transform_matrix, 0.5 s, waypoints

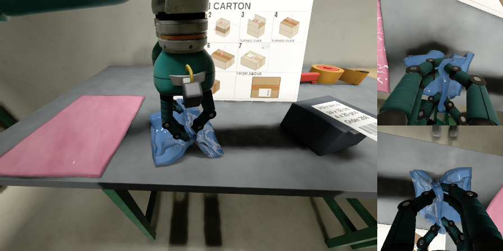R 388 -32 55, 1 -3 -100, -6 100 -3, 0, tips 0 -12 145, 12 5 146, -12 6 146. L 485 -21 53, 1 -2 -100, 6 -100 2, 0, tips 0 15 144, 12 1 145, -12 1 145. Base. Head -7 40. Camera 192 -11 236, 76 -9 -65, -12 -99 0
right matrix: -0.998 -0.061 0.010 0.388 -0.061 0.998 -0.030 -0.032 -0.008 -0.031 -1.000 0.055; gripper: 0.000; thumb: 0.000 -0.012 0.145; index: 0.012 0.005 0.146; middle: -0.012 0.006 0.146
left matrix: 0.998 0.057 0.005 0.485 0.057 -0.998 -0.019 -0.021 0.004 0.019 -1.000 0.053; gripper: 0.000; thumb: 0.000 0.015 0.144; index: 0.012 0.001 0.145; middle: -0.012 0.001 0.145
base: 0.000 0.000 0.000
head: -0.124 0.705

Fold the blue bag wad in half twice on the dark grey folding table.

right matrix: -0.998 -0.061 0.014 0.388 -0.062 0.981 -0.182 -0.055 -0.003 -0.182 -0.983 0.109; thumb: 0.000 0.014 0.131; index: 0.012 -0.014 0.136; middle: -0.012 -0.013 0.136
left matrix: 0.998 0.060 0.011 0.487 0.061 -0.983 -0.173 -0.044 0.001 0.174 -0.985 0.106; thumb: 0.000 -0.007 0.133; index: 0.012 0.017 0.135; middle: -0.012 0.017 0.136
head: -0.122 0.703
